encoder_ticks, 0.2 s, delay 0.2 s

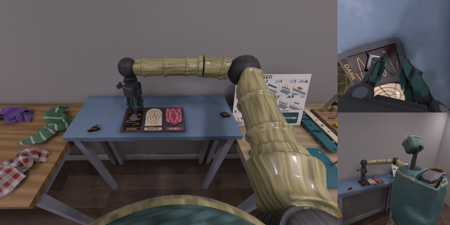R joints 96 29 84 99 -85 -86 27, 744 -10 52, 0 1 -100, 67 -74 -1, 41. Torso joints 577. Head -16 44. Camera 130 -23 570, 69 -20 -69, -28 -96 0
3139,2383,3009,3174,1079,1066,2356,41,577,1865,2545

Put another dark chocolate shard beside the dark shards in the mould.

3154,2447,3007,3225,1086,1061,2496,47,577,1865,2545
